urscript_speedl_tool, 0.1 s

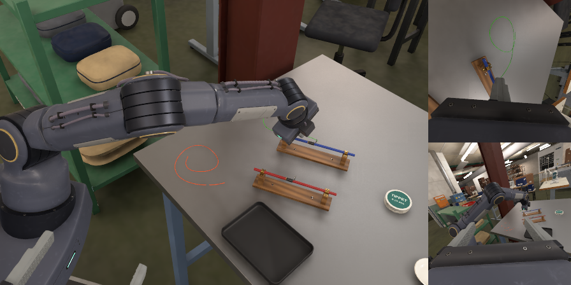R -145 437 234, 25 9 97, 95 20 -26, 110. L 228 705 737, 34 84 43, 64 -54 54, 0. Camera 1595, 0 71 70, 100 0 0

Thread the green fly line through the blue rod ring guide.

speedl(in_tool([0.000, 0.000, 0.000, 0.00, 0.00, 0.00]), a=5) # right
rq_move(0) # right
speedl(in_tool([-0.047, 0.014, 0.009, 0.00, 0.00, 0.00]), a=5) # left
rq_move(255) # left
